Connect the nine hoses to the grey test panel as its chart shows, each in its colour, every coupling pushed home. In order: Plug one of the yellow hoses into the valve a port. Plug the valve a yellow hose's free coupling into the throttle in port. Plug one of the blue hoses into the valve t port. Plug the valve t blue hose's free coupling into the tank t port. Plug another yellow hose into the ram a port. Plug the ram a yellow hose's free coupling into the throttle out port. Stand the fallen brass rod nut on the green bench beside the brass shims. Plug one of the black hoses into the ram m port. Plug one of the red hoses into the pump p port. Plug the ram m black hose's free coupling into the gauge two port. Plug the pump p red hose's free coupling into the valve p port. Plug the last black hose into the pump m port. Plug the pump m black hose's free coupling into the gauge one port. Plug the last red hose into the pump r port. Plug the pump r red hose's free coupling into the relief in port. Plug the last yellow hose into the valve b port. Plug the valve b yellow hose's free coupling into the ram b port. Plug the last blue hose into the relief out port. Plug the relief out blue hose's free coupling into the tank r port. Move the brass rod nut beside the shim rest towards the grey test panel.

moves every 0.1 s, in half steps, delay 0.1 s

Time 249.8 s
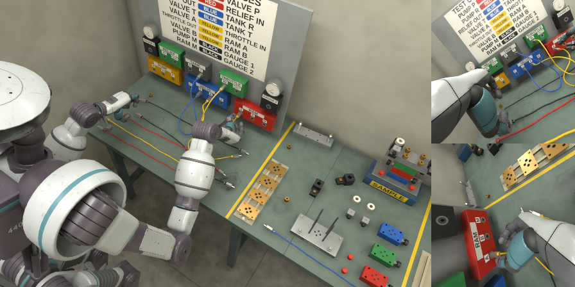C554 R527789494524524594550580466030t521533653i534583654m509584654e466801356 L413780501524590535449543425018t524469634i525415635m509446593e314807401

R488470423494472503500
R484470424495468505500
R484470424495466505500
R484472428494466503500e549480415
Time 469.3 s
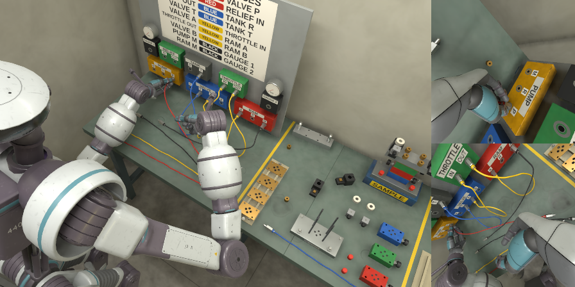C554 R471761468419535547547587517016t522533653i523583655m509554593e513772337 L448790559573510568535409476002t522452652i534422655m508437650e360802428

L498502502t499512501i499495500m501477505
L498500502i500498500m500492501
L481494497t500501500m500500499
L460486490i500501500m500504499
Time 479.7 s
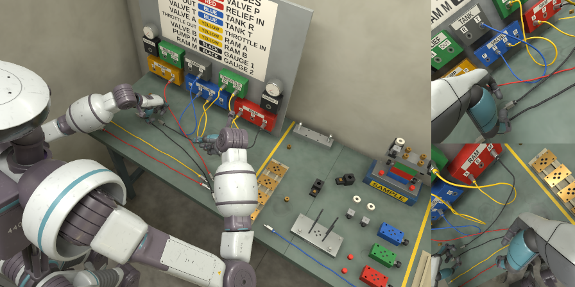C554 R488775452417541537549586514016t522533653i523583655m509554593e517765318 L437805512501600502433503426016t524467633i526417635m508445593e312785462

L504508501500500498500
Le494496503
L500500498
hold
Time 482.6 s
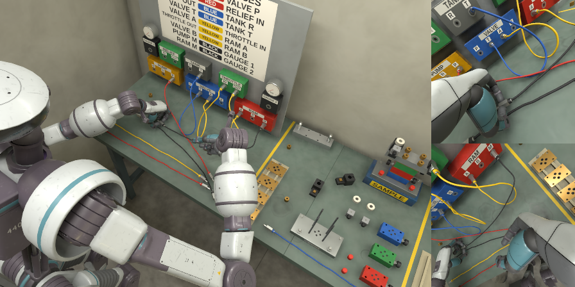C554 R488775452417541537549586514016t522533653i523583655m509554593e517765318 L439816514503600502432503427003t524461633i527429635m508446589e312787459

L500488500m500499498
L498470500
L497452496502500500500
L492446487502502498500t501496499i501504498m500500499
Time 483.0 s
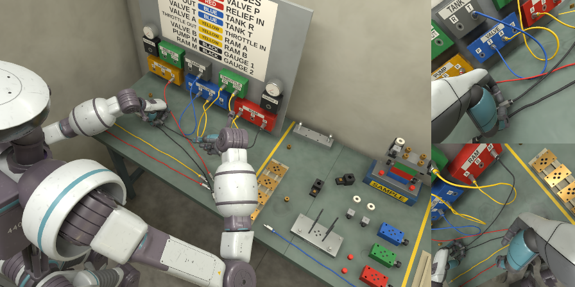C554 R488775452417541537549586514016t522533653i523583655m509554593e517765318 L438812514503600502432503426003t524461633i527429635m508445587e312786460

L476462461503504495500
L462484437505506493500t501494498i501506498m500500498
L453498424505506493500e425500461
L455498422505508491500t500493498i501507497m500500498e423496460
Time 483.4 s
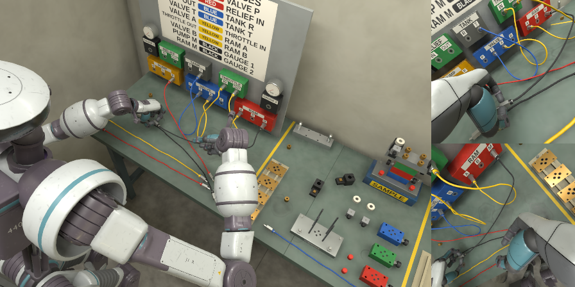C554 R488775452417541537549586514016t522533653i523583655m509554593e517765318 L433805505507600505430509429002t524460633i527430636m508445585e306786457

L465494419507508491500t500492497i501508496m500500498e432498456
L480490416508510489500
L507480420508512489500t501491496i502509495m500500498
L528476425508512489500
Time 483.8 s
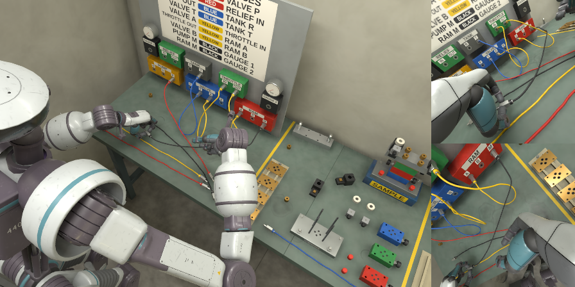C554 R488775452417541537549586514016t522533653i523583655m509554593e516765318 L428803487515598511427518435002t524460633i527430636m508445583e291786448

L546470436510510486500t501490496i502510495m500500498
L558468446510510486500
L563466451508512489500t501489495i502511494m500499498
R498502502 L563466453508512489500e548522494
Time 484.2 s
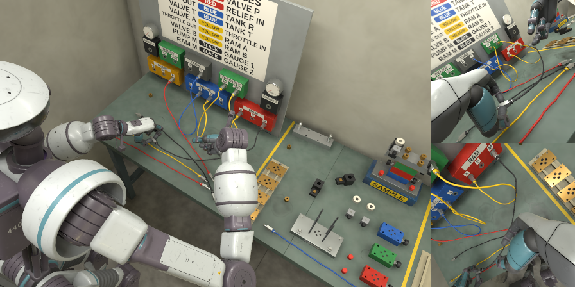C554 R488775452417541537549586514016t522533653i523583655m509554593e517765318 L439797474525595516424530442002t524460633i527430636m508445581e295791441

R485508508 L566466457508512487500e548520494
R469514519 L567468461510512484500m500500498e547518492
R450522528 L571472476511514482500e542512499
R441528534500502500500 L569478491513516482500e534506509
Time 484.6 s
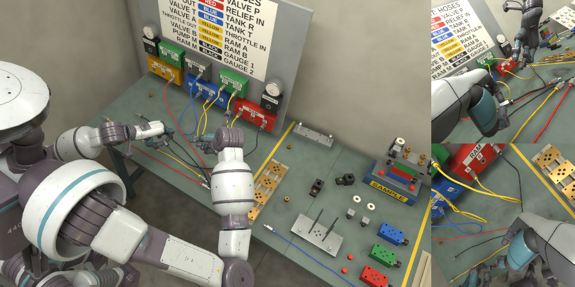C554 R484777454417541537549586514016t522533653i523583655m509554593e515767320 L454789466536591521423541452002t524460633i528430636m508444579e306795440

R448524531 L556486507511514482500
R465516522 L539494516508510487500
R483506511 L518498513505506491500
R494502503 L505500505
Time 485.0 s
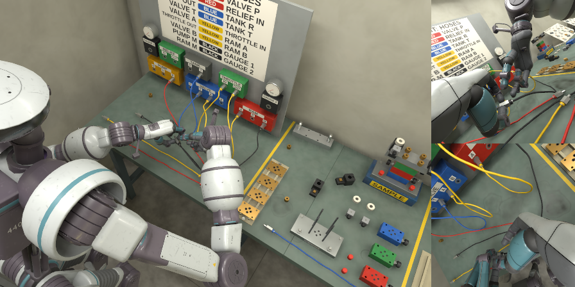C554 R474781460417541538549586514016t522533653i523583655m509554593e511772326 L465786468547585524424552462002t524460633i528430636m508444578e312796442

hold
hold
R498506500505498503500
R494512501511494504500
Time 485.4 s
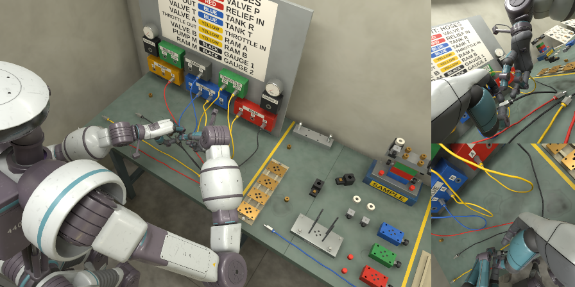C554 R474781460417541538549586514016t522533653i523583655m509554593e511773327 L465786468548585524424553463002t524460633i528430636m508444578e312796443

R492516499513492506500
R492514501513490508500
R488516502513492508500
R483518505513492506500
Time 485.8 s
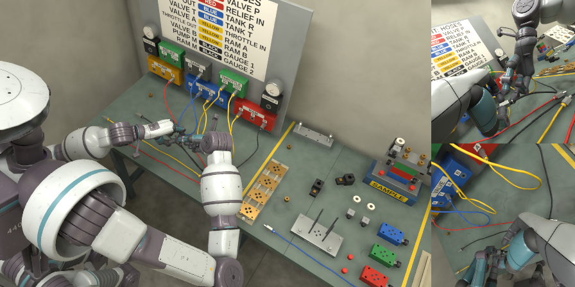C554 R472784460413533536543587525016t522533653i523583655m509554593e508775323 L465786468548585524424553463002t524460633i528430636m508444578e312796443

R477516508
R475510510504498501500
R483504507
hold
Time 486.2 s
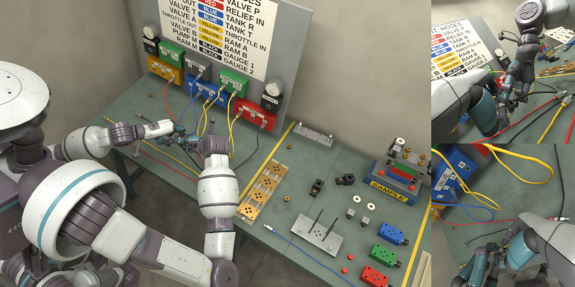C554 R467787462411529535540586531016t522533653i523583655m509554593e505778323 L465786468548585524424553463002t524460633i528430636m508444578e312796443

hold
hold
Rt500502500i500496500
Rt500504500i501495500
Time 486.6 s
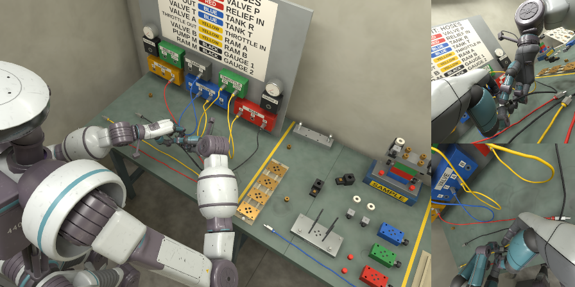C554 R467787462411529535540586531016t522533653i523583655m509554593e504779323 L465786468548585524424553463002t524460633i528430636m508444578e312796443

Ri501495500
Rt500503500i501495500
Rt500503500i500495500
Ri500495500
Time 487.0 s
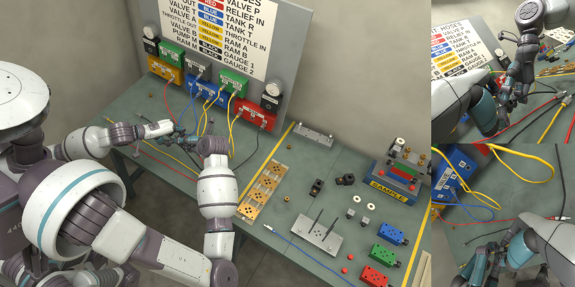C554 R467787462411529535540586531008t522537653i524577655m509554593e504779323 L465786468548585524424553463002t524460633i528430636m508444578e312796443

Rt499503500i500495500
Rt499503501i500500499
Rt500503501i500501500
Rt500504500
